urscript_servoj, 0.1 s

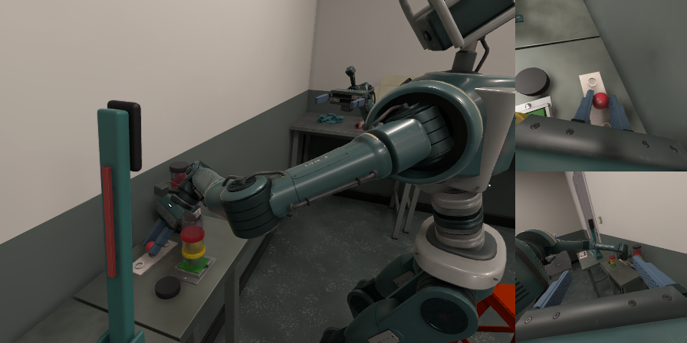R joints 24 20 7 130 -74 85 -25, 346 -98 1163, 5 100 -7, 100 -5 -1, 110. L joints 57 52 -72 83 -150 92 109, 524 471 853, 16 66 -74, 97 -23 0, 28. Torso joints 402. Base. Camera -34 788 1301, 56 -74 -38, -79 -62 4
servoj([0.4154, 0.3483, 0.1233, 2.2626, -1.2990, 1.4830, -0.4417]) # right
rq_move(0) # right
servoj([0.9882, 0.9053, -1.2479, 1.4426, -2.6117, 1.6139, 1.9064]) # left
rq_move(191) # left
set_torso([0.402])
set_base([0.000, 0.000, 0.0000])

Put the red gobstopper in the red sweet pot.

servoj([1.0242, 0.9348, -1.2214, 1.4593, -2.5681, 1.6062, 1.8321]) # left
rq_move(201) # left
